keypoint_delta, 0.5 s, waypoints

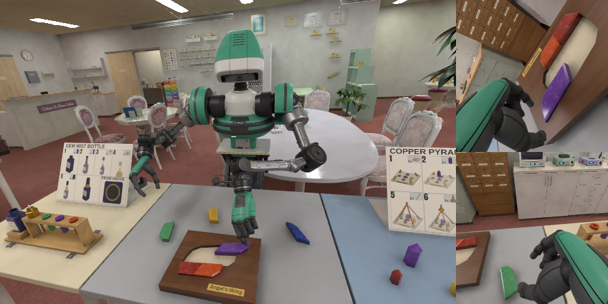R -325 414 673, 46 81 -35, -60 0 -80, 29, tips 15 17 124, 15 77 126, 6 44 74, -10 40 66, -22 40 59. L 31 509 516, 29 95 -9, 32 -1 95, 29, tips 15 -16 124, 15 -77 125, 6 -44 74, -10 -40 66, -22 -39 59. Base. Camera 579, -3 38 92, 100 7 0

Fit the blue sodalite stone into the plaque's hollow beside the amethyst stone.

R500500500502500504497500496t500500500i500500500m500500500r500500499l501500500 L625503503432510529394510553t500500500i500500500m500500500r500500499l500500500 B500500500
